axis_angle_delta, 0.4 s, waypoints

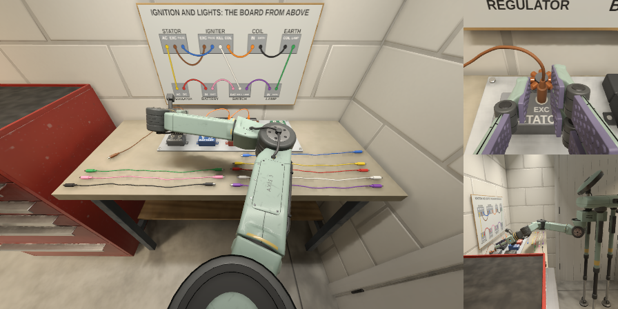R 889 229 82, 90 -1 -44, -1 -100 0, 21. Base. Head 0 43. Camera 239 0 441, 73 0 -68, 0 -100 0

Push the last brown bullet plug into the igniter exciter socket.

position: -4.7 2.8 4.4; rotation: 0.46 0.84 -0.29 13.2; gripper: 5.0
base: 0.0 0.0 0.0
